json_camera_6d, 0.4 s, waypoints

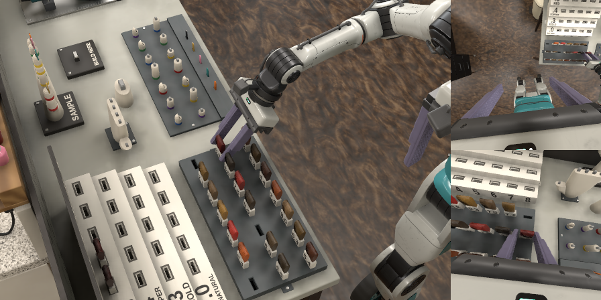R -9 -4 1442, -51 67 55, -40 -74 54, 43. L 297 56 820, -1 59 81, -56 -68 48, 128. Camera 1991, 1 -59 -81
{"right": {"position": [-0.009, -0.004, 1.442], "rotation": [-0.764, -0.058, -0.642, -0.396, -0.744, 0.538], "gripper": 0.043}, "left": {"position": [0.297, 0.056, 0.820], "rotation": [-0.831, 0.444, -0.335, -0.556, -0.676, 0.484], "gripper": 0.128}}

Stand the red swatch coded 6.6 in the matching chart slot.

{"right": {"position": [-0.009, -0.001, 1.447], "rotation": [-0.764, -0.059, -0.643, -0.395, -0.745, 0.538], "gripper": 0.000}, "left": {"position": [0.298, 0.056, 0.821], "rotation": [-0.831, 0.444, -0.334, -0.556, -0.676, 0.484], "gripper": 0.128}}
